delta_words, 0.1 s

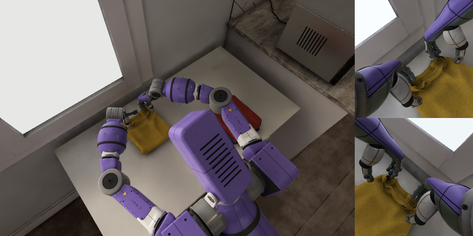R -168 1047 651, 9 98 -18, -80 18 58, 46, tips 15 16 124, 21 78 126, 4 78 125, -12 78 122. L -266 1047 570, 17 98 -13, 41 -18 -89, 46, tips 15 -16 124, 21 -77 125, 4 -78 125, -13 -77 121. Base. Camera 1114, 0 87 50, 100 1 0

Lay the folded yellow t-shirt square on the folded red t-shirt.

R right 1 up 5 tipaway 2 tipleft 2t500500500i500500500m500501500 L right 1 up 5 near 1 tipaway 3 tipleft 2 open 1t500501500i500500500m500500500 B500500500
